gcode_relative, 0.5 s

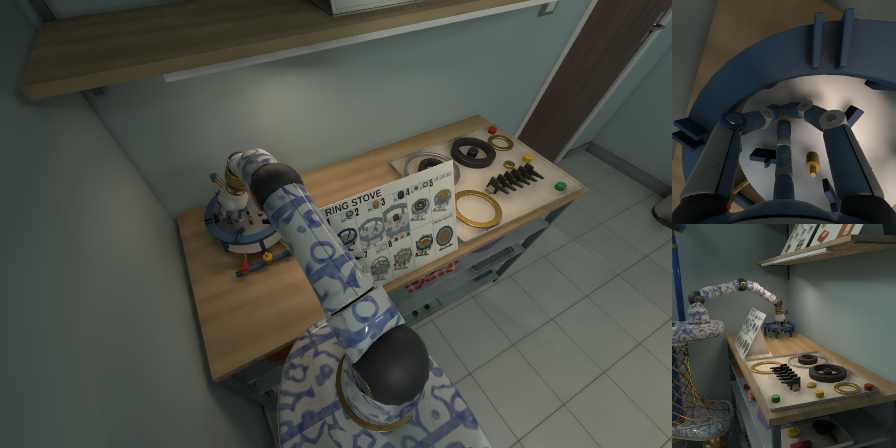R 721 159 846, 20 35 -92, 1 -93 -36, 10, tips 0 -11 146, 12 3 146, -14 8 149. Base. Camera 6 117 1599, 55 -28 -79, -46 -89 0

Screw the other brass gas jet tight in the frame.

G91 G1 X0.3 Y0.4 Z-1.7 A1.5 B21.5 C-50.3 S0.0
M100 (thumb) 0.0 -0.9 1.0
M100 (index) -0.5 3.1 1.2
M100 (middle) 2.7 -1.4 -2.2
